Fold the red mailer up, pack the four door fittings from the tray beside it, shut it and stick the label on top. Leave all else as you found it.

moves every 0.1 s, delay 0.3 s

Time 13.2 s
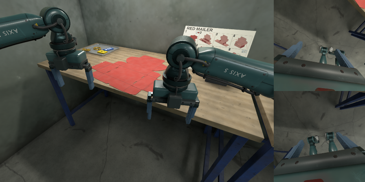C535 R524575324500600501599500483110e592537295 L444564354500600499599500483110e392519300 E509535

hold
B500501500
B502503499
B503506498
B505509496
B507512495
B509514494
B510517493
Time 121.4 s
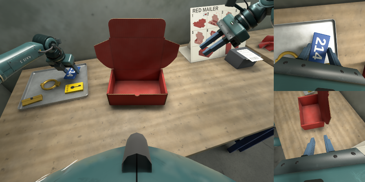C547 R565565368439578509501490599030e608551294 L414608389502594534600500493054e393552298 E500548

L531475463500498500500
L535478465
L541483471499498499500
L548489478
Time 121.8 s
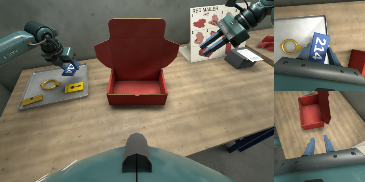C547 R565565368439578509501490599030e608551294 L424595376501594535600501495054e386547292 E500548

L553496487
L555501493500499500500
L555503496
L555504496
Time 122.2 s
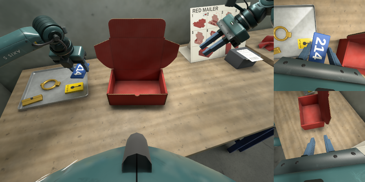C547 R565565368439578509501490599030e608551294 L443589366501594534600500497054e389547295 E500548

L555504497
L555504497
L555504497500499500500
L551504497
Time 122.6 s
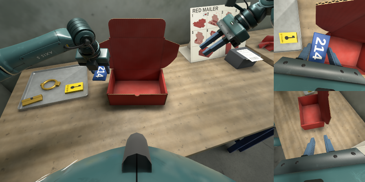C547 R565565368439579509501490599030e608551294 L467591364501594534600500498054e403548306 E500548

L532502498
L511501499
hold
hold
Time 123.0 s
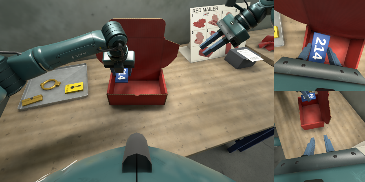C547 R565565368439578509501490599030e607551294 L487593363500594534600501499054e419549312 E500548

hold
hold
hold
L499500501
hold
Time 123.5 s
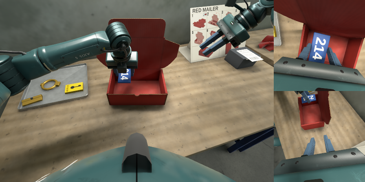C547 R565565368439578509501490599030e608551294 L487593363500594534600500499054e419549312 E500548

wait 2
L500517500
L500534500500499500500e500521495
L500543500e502523495
L500541500e502520495
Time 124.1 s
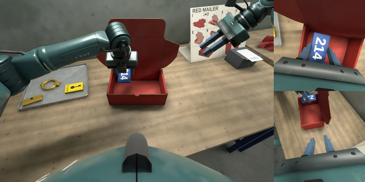C547 R565565368439578509501490599030e608551294 L487593363501594535600500498054e419550312 E500548

L500536500
L500529500
L500519500
L500511500
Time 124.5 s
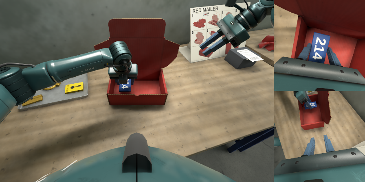C547 R565565368439578509501490599030e608551294 L487611363500594534600500500054e420559310 E500548

L500505500
hold
hold
L500500500500500500511
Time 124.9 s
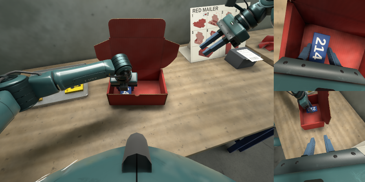C547 R565565368439578509501490599030e608551294 L487618363500594534600500499054e420562309 E500548

hold
hold
hold
L500496500
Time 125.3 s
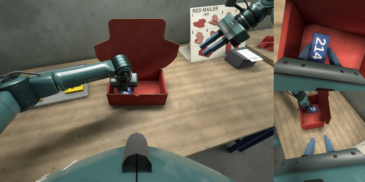C547 R565565368439578509501490599030e608551294 L487618363500594534600500499064e420562309 E500548

L500477500
L500456500
L500445499
L496447499499498500500
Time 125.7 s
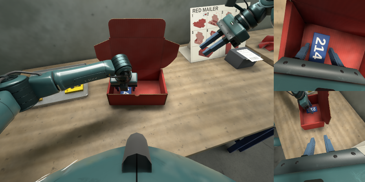C547 R565565368439578509501490599030e608551294 L487615363500594534600500499065e420560310 E500548

L479460497498493499500
L461476494496487499500
L450489492495483498500
L447496492495482498500
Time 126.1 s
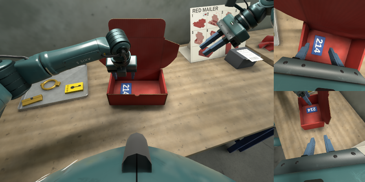C547 R565565368439578509501490599030e607551294 L483593362499594533600499504065e416550311 E500548

L446499492495481499500
L447499492495481499500e470501481
L449499492495481498500e473502481
L453499493496482498500
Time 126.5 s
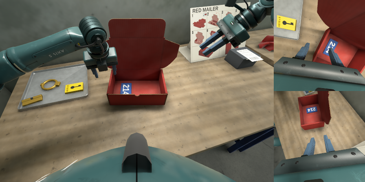C547 R565565368439578509501490599030e608551294 L461590359494596526595498530065e402548305 E500548

L460500495496481499500
L467501498497481499500
L474502500498481499500
L479503502499481500500
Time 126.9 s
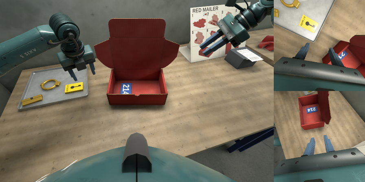C547 R565565368439578509501489599030e608551294 L441590357490598517583499555065e392548297 E500548

L485504504499481500500
L488505505499481500500
L491505506500481500500
L492505506500481500500
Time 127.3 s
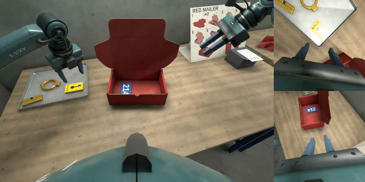C547 R565565368439578509501489599030e608551294 L432591358487598512565500576065e389548296 E500548

L493505506500481500500
L493506506500481500500
L493506506500481500500
L493505506500481500500
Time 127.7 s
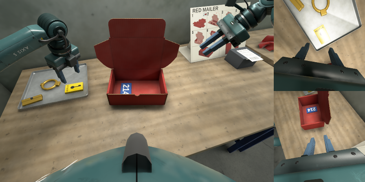C547 R565565368439578509501489599030e608551294 L428593360484599507540500592065e391549297 E500548

L493505506500481500500
L493505506500481500500
L494505506500481500500
L494505506500481500500
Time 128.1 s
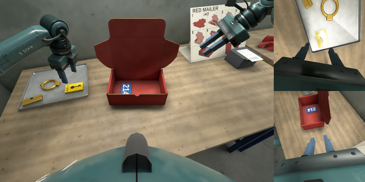C547 R565565368439578509501489599030e608551294 L425596363483599502513500599065e394550299 E500548

L494505505500482500500
L494505505501483500500
L496503503501489500500
L498501502500495500500
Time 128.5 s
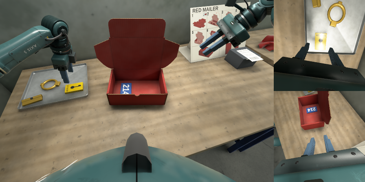C547 R565565368439578509501490599030e608551294 L422598365483598497484501599065e397551301 E500548

hold
L500500500
hold
hold
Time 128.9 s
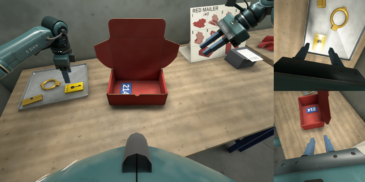C547 R565565368439578509501490599030e608551294 L421599366483599495473500596065e398551301 E500548

L501521501500502500500
L501541502
L501544502500502500500
L501534501
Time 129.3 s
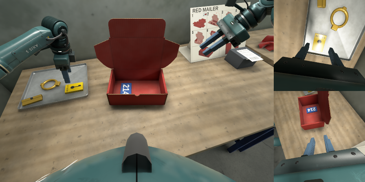C547 R565565368439578509501489599030e608551294 L421602366483599496475500597065e398552301 E500548

L500522500
L499514500
L500506501
hold
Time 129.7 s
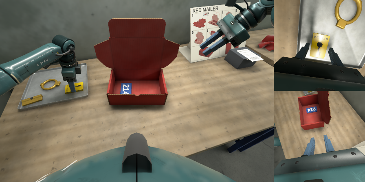C547 R565565368439578509501490599030e608551294 L422617367483598496476500597065e399558300 E500548

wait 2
L500499500500500500497
hold
L500499500500500500497
L500499500500500500497
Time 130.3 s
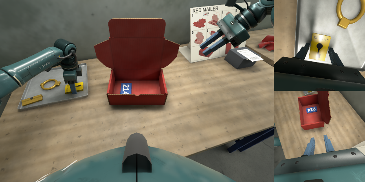C547 R565565368439578509501490599030e608551294 L422618367483599496477500597065e400559301 E500548

L500499500500500500497
L500500500500500500497
L500500500500500500497
L500500500500500500497
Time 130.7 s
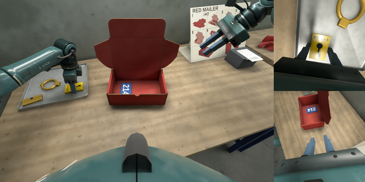C547 R565565368439578509501490599030e608551294 L422618367483599496477500597058e400559301 E500548

L500498500
L500485499500500500497
L500470499500501500500
L502464498501506500500
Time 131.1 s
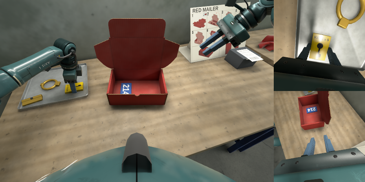C547 R565565368439578509501490599030e608551294 L422618367483599496477500597055e400559301 E500548

L504468496500512500500
L506477494500516500500
L506485494500518501500
L507490494500519501500
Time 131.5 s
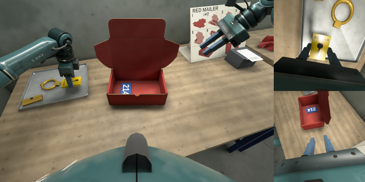C547 R565565368439578509501490599030e608551294 L422605366483599498485500599054e397553300 E500548

L507491494499519500500
L507491494499519500500
L507491494500519500500
L507492494500519500500
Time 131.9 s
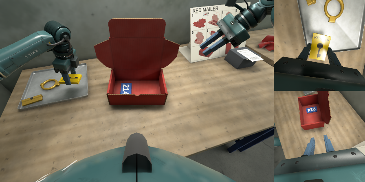C547 R565565368439578509501490599030e608551294 L425599363483598503513500599054e394551299 E500548

L506492493500519500500
L507492494500519500500
L507491494500519500500
L509492494499519500500
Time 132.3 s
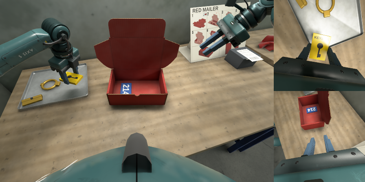C547 R565565368439578509501490599030e608551294 L428596360484598507541500591054e391550297 E500548

L510492494500519500500
L513493495500518500500
L516493496500518500500
L521495498500519500500
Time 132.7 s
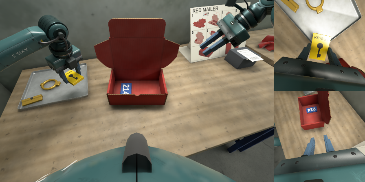C547 R565565368439578509501490599030e608551294 L432592358487598511565500576054e389548296 E500548

L526496499500519500500
L535499501500519500500
L543500503500519500500
L550502506500519501500e529505520
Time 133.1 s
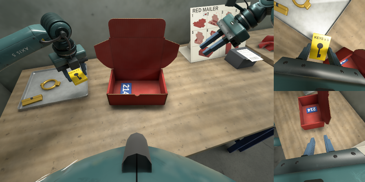C547 R565565368439578509501490599030e608551294 L440590357491598515583500555054e391547297 E500548

L554503507500519500500e535504522
L555504506500519500500e536503520
L555503506500519500500e539501519
L555503506500519500500
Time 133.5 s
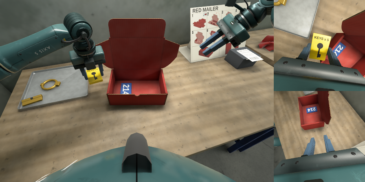C547 R565565368439579509501490599030e608551294 L461591358495598517596500530054e403549306 E500548

L551503506500517500500
L532502504500511500500
hold
L500500500
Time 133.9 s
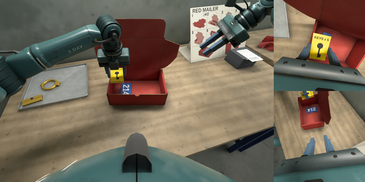C547 R565565368439579509501490599030e608551294 L484593361499599517600500503054e420549313 E500548

hold
L500503500
L500516501
L500530501
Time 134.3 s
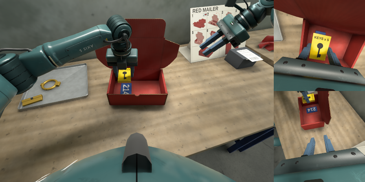C547 R565565368439578509501490599030e608551294 L487593361500599517600500499054e423549313 E500548

L500538501
L500537501501500499500
L500532500
L500525500
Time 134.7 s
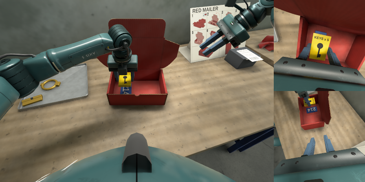C547 R565565368439578509501490599030e608551294 L487604361500599517600500499054e423553312 E500548

L500517500
L500511500
L500505500
hold
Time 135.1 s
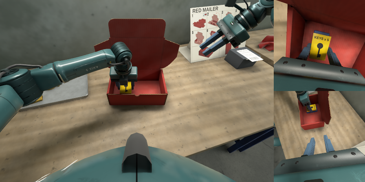C547 R565565368439578509501490599030e608551294 L487615361501598518600499499054e423559311 E500548

L500501500
hold
L500501500500500501511
hold
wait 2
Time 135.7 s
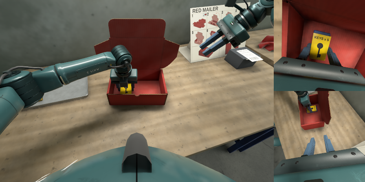C547 R565565368439578509501489599030e608551294 L487616362501598518600499499054e423559311 E500548

L500496500
L500478498
L499458496
L499448496500499499500e495481504
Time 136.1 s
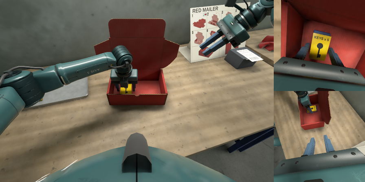C547 R565565368439578509501490599030e608551294 L487617361500598518600500499065e424559311 E500548

L495450495500498500500
L480464494500492500500
L464479494500486500500
L455491494499483500500
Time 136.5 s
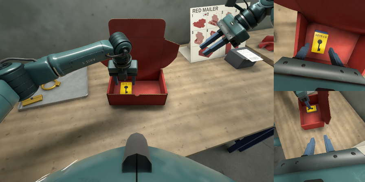C547 R565565368439578509501489599030e608551294 L487599360501598518600499500065e421551313 E500548

L453496494499482500500
L453499494499482500500
L453499494500481500500
L453499494500481500500
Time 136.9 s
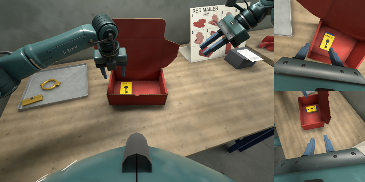C547 R565565368439578509501490599030e608551294 L471591358497598518598500520065e408549308 E500548

L454499494500482500500
L456499495500482500500
L459500495500482500500
L462502495500482500500
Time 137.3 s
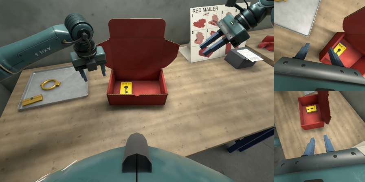C547 R565565368439578509501489599030e608551294 L451590355492598516589499546065e395548300 E500548

L465502495500482500500
L468502496500482500500
L470503497500482500500
L471504497499481500500
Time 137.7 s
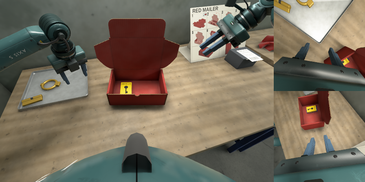C547 R565565368439578509501490599030e608551294 L434590353488598513573499568065e386548293 E500548

L472505497499481500500
L474505497500482500500
L474504497500482500500
L474504497500482500500
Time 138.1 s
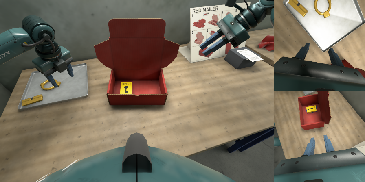C547 R565565368439578509501490599030e608551294 L421592352485599509552500586065e382548288 E500548

L474505497500482500500
L474505497500482500500
L474504497500482500500
L475504497500482500500
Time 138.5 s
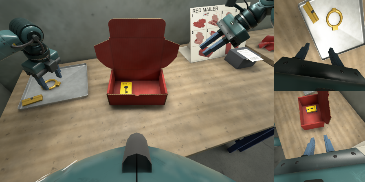C547 R565565368439578509501490599030e608551294 L410594351484599505527500596065e379548284 E500548

L475505496500482500500
L475505496500482500500
L474505497500482500500
L474504498500482500500
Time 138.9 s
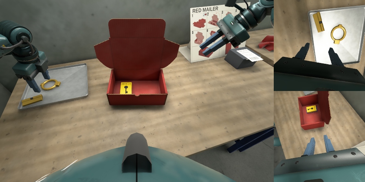C547 R565565368439578509501489599030e608551294 L399596350483599500500500600065e377548281 E500548

L475504497500482500500
L476504497500482500500
L478504497500484500500
L485503498501490500500
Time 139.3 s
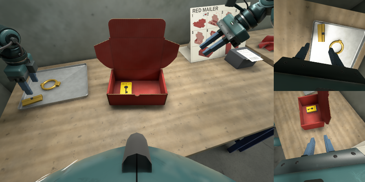C547 R565565368439578509501490599030e608551294 L387598348484599495473500596065e376548278 E500548

L494501499501496500500
L499500500
hold
hold
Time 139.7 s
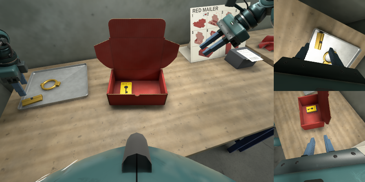C547 R565565368439578509501490599030e608551294 L380599347485599493455500589065e375548277 E500548

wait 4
L500515500499500501478
L499529500
L498533499
L498528499
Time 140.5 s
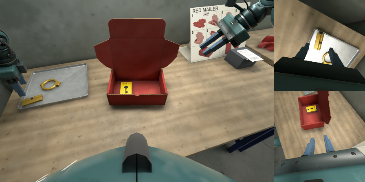C547 R565565368439578509501489599030e608551294 L380600348485599493455499589065e375548277 E500548

L500524499
L500521500
L500516500
L500511500
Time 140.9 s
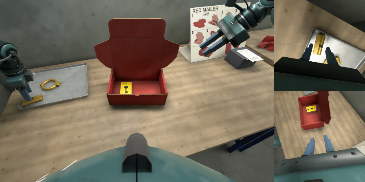C547 R565565368439578509501489599030e608551294 L379613347484598492455500589043e376552278 E500548

L500506500
hold
hold
L500500500500500500493
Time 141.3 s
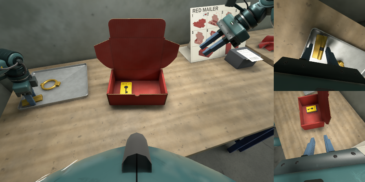C547 R565565368439578509501489599030e608551294 L379619347484598492455500589044e377554278 E500548

L500498500
L500497500
L500497500500500500493
hold
L500499501500500500493
